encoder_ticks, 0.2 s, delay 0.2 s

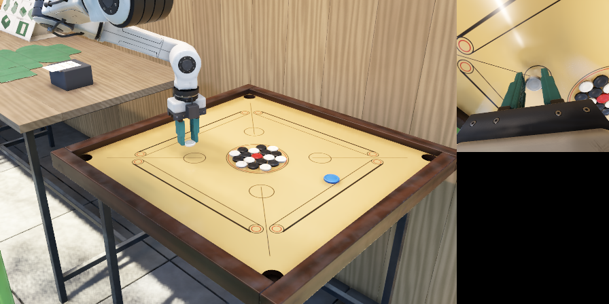R joints -94 81 121 117 -66 -68 73, 582 190 51, 0 1 -100, 97 -23 0, 30. Torso joints 432. Base. Camera -151 -767 626, 60 65 -46, 73 -68 0
980,2964,3421,3374,1297,1272,2882,30,432,0,0,2048

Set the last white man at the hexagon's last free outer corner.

1151,2922,3355,3252,1258,1245,2923,26,432,0,0,2048
